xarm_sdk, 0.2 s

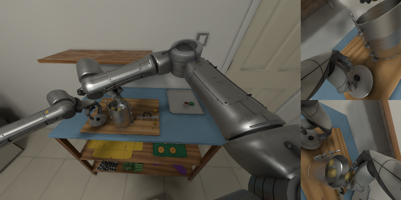R 615 36 203, -11 -46 -88, 99 3 -14, 17, tips 14 25 134, 16 68 136, 7 48 74, -10 45 66. L 669 219 65, 0 -1 -100, -81 58 -1, 41, tips 14 -22 134, 26 -79 135, 7 -80 135, -11 -44 72. Base. Head -14 38. Camera 139 -18 552, 76 -19 -62, -24 -97 0
right.set_servo_cartesian([614.9, 36.0, 203.5, -170.7, 26.8, 96.2])
right.set_gripper_position(136)
right.move_thumb(14.3, 25.0, 134.4)
right.move_index(16.4, 68.1, 135.6)
right.move_middle(7.0, 47.6, 74.3)
right.move_ring(-10.4, 44.7, 65.5)
left.set_servo_cartesian([669.0, 219.4, 64.7, -179.7, -0.3, -125.5])
left.set_gripper_position(335)
left.move_thumb(14.0, -22.4, 133.8)
left.move_index(26.0, -79.2, 135.2)
left.move_middle(6.5, -79.7, 135.0)
left.move_ring(-10.7, -43.5, 71.7)
base.move(0.0, 0.0, 0.0)
head.move(-13.8, 37.9)

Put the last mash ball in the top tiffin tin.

right.set_servo_cartesian([614.1, 36.4, 172.5, -170.4, 27.2, 96.6])
right.set_gripper_position(18)
right.move_thumb(14.3, 29.8, 133.5)
right.move_index(17.4, 63.2, 134.3)
right.move_middle(6.9, 47.5, 74.1)
right.move_ring(-10.4, 44.8, 65.4)
left.set_servo_cartesian([669.8, 219.5, 64.5, -179.7, -0.3, -125.5])
left.move_thumb(13.8, -22.3, 133.8)
left.move_index(26.1, -79.4, 135.2)
left.move_middle(7.3, -79.9, 135.1)
left.move_ring(-10.7, -43.6, 71.7)
